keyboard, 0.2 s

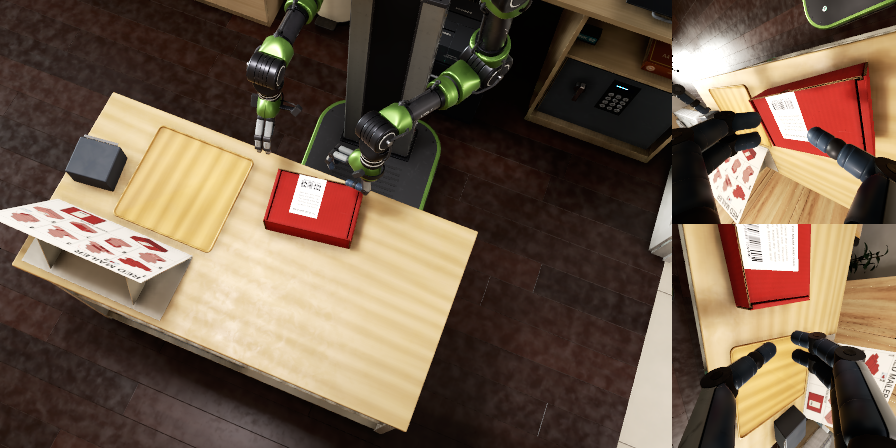R -162 1602 766, -13 76 -63, -15 -64 -75, 16, tips 0 -17 145, 12 16 147, -12 16 147. L 30 1618 692, -55 82 14, 60 51 -61, 45, tips 0 32 129, 12 -30 130, -12 -30 131. Base. Camera 2548, 1 95 32, 100 -1 0

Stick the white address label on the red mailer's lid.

L> d5 r1
